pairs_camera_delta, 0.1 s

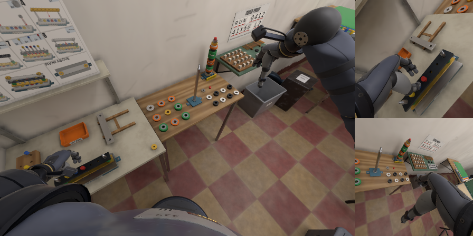R 294 -162 521, 0 58 82, 18 -80 57, 96, tips 15 -12 123, 21 106 124, 4 106 125, -13 107 122, -28 104 102. L -425 199 599, -2 57 82, 21 81 -55, 23, tips 15 -28 124, 24 -66 125, 7 -66 125, -10 -41 62, -21 -39 57. Base. Camera 1521, 0 -58 -82

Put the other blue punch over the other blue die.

R: position x=-1 y=+0 z=+0 | L: position x=-45 y=-10 z=+2 rotation rx=-0.1 ry=+0.0 rz=-0.1 grip=+3 thumb thumb_x=+0 thumb_y=+2 thumb_z=+0 index index_x=+0 index_y=-2 index_z=+0 middle middle_x=+0 middle_y=-2 middle_z=+0 ring ring_x=+0 ring_y=+0 ring_z=+2 little little_x=+1 little_y=+0 little_z=+1 | base forward=+0 left=+0 turn_left=+0.0
